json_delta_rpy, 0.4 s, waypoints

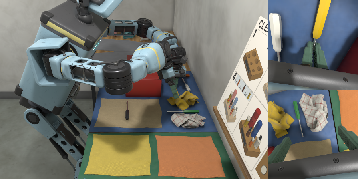R 558 -126 175, 35 4 -94, 15 -99 1, 110. L 568 208 15, -1 -1 -100, -99 -16 1, 5. Base. Camera 529 -1213 769, -12 87 -48, 99 14 0

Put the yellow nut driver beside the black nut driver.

{"right": {"position": {"x": 0.1, "y": -0.1, "z": -0.1}}, "left": {"position": {"x": 0.1, "y": 0.0, "z": 6.0}, "rotation": {"roll": 0.1, "pitch": 0.0, "yaw": 0.0}, "grip": 0.00}}
